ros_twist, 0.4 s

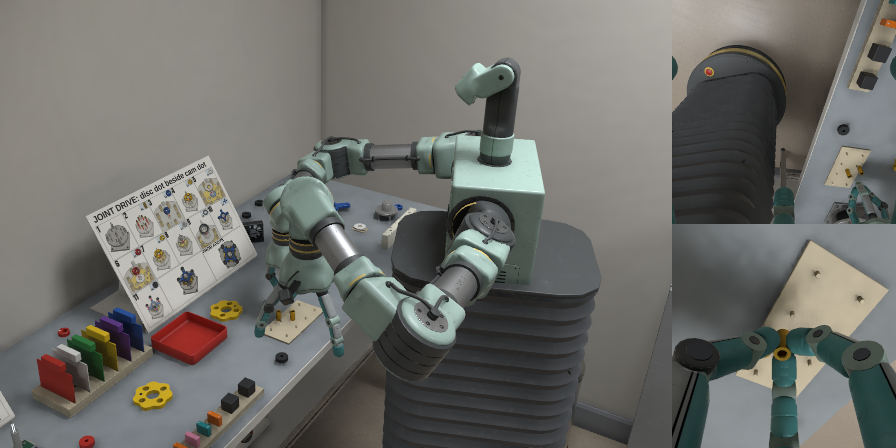R 464 1 61, 0 0 -100, -93 38 0, 6, tips 0 -12 146, 9 5 146, -10 6 146. L 330 391 268, 0 0 -100, 94 34 0, 142, tips 0 82 147, 71 -41 147, -71 -41 147. Base. Camera 118 1382 1004, 15 -87 -47, -99 -17 1

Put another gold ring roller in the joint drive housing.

right_twist: {linear: {x: -0.004, y: -0.122, z: 0.171}, angular: {x: 0.00, y: -0.01, z: 0.47}}
right_gripper: {position: 0.000}
right_thumb: {thumb_x: 0.000, thumb_y: 0.000, thumb_z: 0.000}
right_index: {index_x: 0.000, index_y: 0.000, index_z: 0.000}
right_middle: {middle_x: 0.000, middle_y: 0.000, middle_z: 0.000}
left_twist: {linear: {x: 0.000, y: 0.000, z: 0.000}, angular: {x: 0.00, y: 0.00, z: 0.00}}
left_gripper: {position: 0.142}
left_thumb: {thumb_x: 0.000, thumb_y: 0.000, thumb_z: 0.000}
left_index: {index_x: 0.000, index_y: 0.000, index_z: 0.000}
left_middle: {middle_x: 0.000, middle_y: 0.000, middle_z: 0.000}
cmd_vel: {linear: {x: 0.000, y: 0.000}, angular: {z: 0.000}}
